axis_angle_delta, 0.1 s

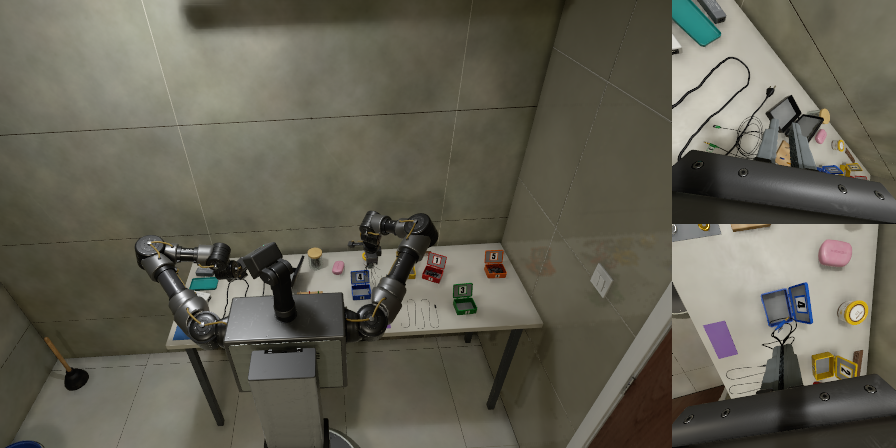R 574 -307 1012, 17 1 -98, 98 4 17, 3. L 532 231 1067, 73 -15 -67, 32 -79 52, 16. Base. Camera -799 -166 2318, 79 0 -61, -3 -100 -4

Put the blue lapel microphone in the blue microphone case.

right position: 0.2 1.2 -1.9; rotation: 0.32 -0.02 -0.95 1.6; gripper: 0.6
left position: 0.0 0.0 0.0
base: 0.0 0.0 0.0
